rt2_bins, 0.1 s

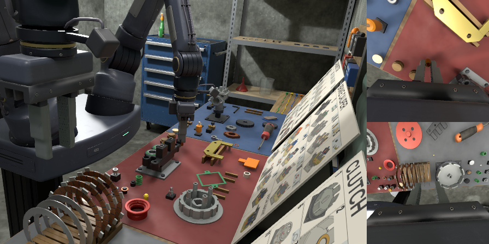R 382 -418 223, 0 0 -100, 1 -100 0, 31. L 346 112 35, 0 0 -100, 51 -86 0, 12. Base. Camera 687 -714 411, -36 87 -34, 91 40 8

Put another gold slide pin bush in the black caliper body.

0 128 128 128 128 128 128 183 127 119 145 128 128 121 239 128 128 128
